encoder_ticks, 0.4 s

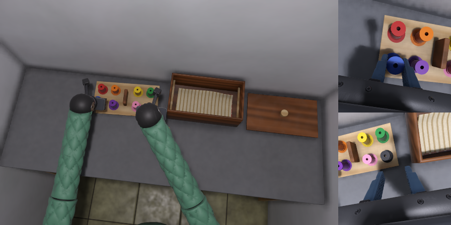R joints 13 4 -26 102 -2 -92 30, 732 -51 138, 37 -3 -93, -8 -100 0, 44. L joints 13 6 -10 89 8 -75 1, 812 195 55, 42 -7 -91, -17 -99 0, 29. Torso joints 938. Camera 364 -103 1288, 30 -1 -95, -2 -100 1
2192,2093,1755,3207,2021,998,2393,44,2197,2114,1934,3060,2135,1189,2054,29,938

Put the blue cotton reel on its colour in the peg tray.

2192,2093,1755,3207,2021,998,2393,44,2195,2113,1933,3050,2135,1201,2054,26,938
